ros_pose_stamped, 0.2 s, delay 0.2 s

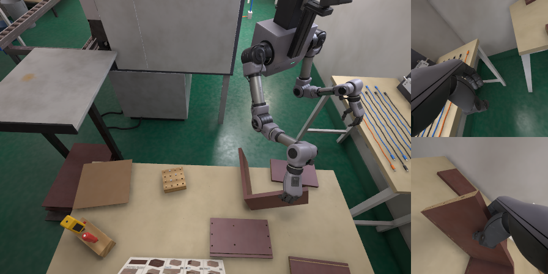R 645 -404 954, -4 -9 -100, 88 -47 0, 11, tips 15 32 124, 21 58 125, 5 58 125, -12 59 121, -30 58 109. L 463 278 923, -1 -1 -100, -100 -1 1, 36, tips 15 -21 125, 23 -72 125, 5 -72 125, -13 -73 121, -34 -73 109. Base. Camera 766 -936 1855, -52 32 -79, 49 87 3
right_pose: {position: {x: 0.6454, y: -0.4041, z: 0.9535}, orientation: {x: 0.858, y: 0.512, z: -0.041, w: 0.026}}
right_gripper: {position: 0.0111}
right_thumb: {thumb_x: 0.0148, thumb_y: 0.0321, thumb_z: 0.1235}
right_index: {index_x: 0.0214, index_y: 0.0579, index_z: 0.1252}
right_middle: {middle_x: 0.0050, middle_y: 0.0583, middle_z: 0.1250}
right_ring: {ring_x: -0.0118, ring_y: 0.0586, ring_z: 0.1208}
right_little: {little_x: -0.0304, little_y: 0.0580, little_z: 0.1089}
left_pose: {position: {x: 0.4626, y: 0.2782, z: 0.9231}, orientation: {x: 0.709, y: -0.705, z: 0.002, w: 0.006}}
left_gripper: {position: 0.0364}
left_thumb: {thumb_x: 0.0152, thumb_y: -0.0209, thumb_z: 0.1245}
left_index: {index_x: 0.0228, index_y: -0.0724, index_z: 0.1255}
left_middle: {middle_x: 0.0050, middle_y: -0.0723, middle_z: 0.1251}
left_ring: {ring_x: -0.0131, ring_y: -0.0726, ring_z: 0.1215}
left_little: {little_x: -0.0335, little_y: -0.0730, little_z: 0.1092}
base: {forward: 0.0000, left: 0.0000, turn_left: 0.000}

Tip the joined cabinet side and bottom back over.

right_pose: {position: {x: 0.6195, y: -0.4657, z: 0.9807}, orientation: {x: 0.862, y: 0.498, z: 0.085, w: -0.050}}
right_gripper: {position: 0.0000}
right_thumb: {thumb_x: 0.0249, thumb_y: 0.0848, thumb_z: 0.0856}
right_index: {index_x: 0.0184, index_y: 0.0255, index_z: 0.1067}
right_middle: {middle_x: 0.0050, middle_y: 0.0424, middle_z: 0.1168}
right_ring: {ring_x: -0.0110, ring_y: 0.0530, ring_z: 0.1186}
right_little: {little_x: -0.0333, little_y: 0.0562, little_z: 0.1087}
left_pose: {position: {x: 0.4631, y: 0.2780, z: 0.9231}, orientation: {x: 0.709, y: -0.705, z: 0.002, w: 0.006}}
left_gripper: {position: 0.0363}
left_thumb: {thumb_x: 0.0144, thumb_y: -0.0211, thumb_z: 0.1245}
left_index: {index_x: 0.0228, index_y: -0.0723, index_z: 0.1255}
left_middle: {middle_x: 0.0050, middle_y: -0.0722, middle_z: 0.1251}
left_ring: {ring_x: -0.0132, ring_y: -0.0725, ring_z: 0.1215}
left_little: {little_x: -0.0339, little_y: -0.0728, little_z: 0.1092}
